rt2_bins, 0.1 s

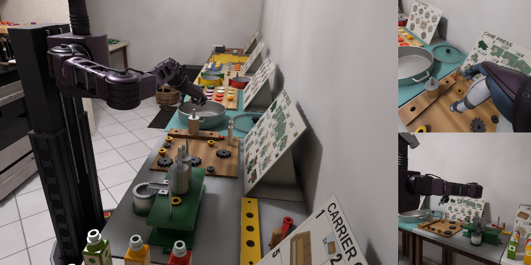R 453 39 1036, -13 40 -91, 95 32 0, 66, tips 13 0 105, 20 79 106, 6 79 106, -8 34 55, -18 33 50. Base. Camera 628 -997 1408, -12 89 -43, 99 15 2

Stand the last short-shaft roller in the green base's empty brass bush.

0 126 146 116 128 128 126 45 128 128 128 128 128 128 128 128 128 128 128 128 128 128 128 128 128 128
